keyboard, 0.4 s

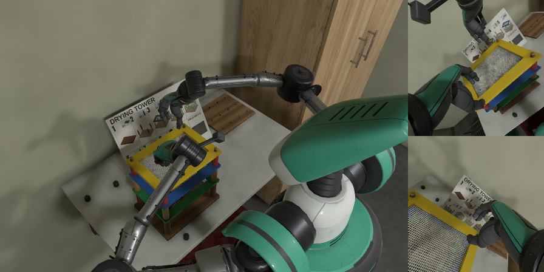R -95 799 853, 3 100 -4, -71 5 70, 46, tips 15 16 125, 24 77 125, 6 77 125, -10 41 66, -22 39 60. L -75 798 652, -4 100 5, 55 6 -83, 48, tips 15 -15 124, 24 -78 125, 7 -78 125, -10 -40 66, -21 -39 60. Base. Camera 1139, 1 71 70, 100 -2 0

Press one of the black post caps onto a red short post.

L> x1 B 26 16 -0.1
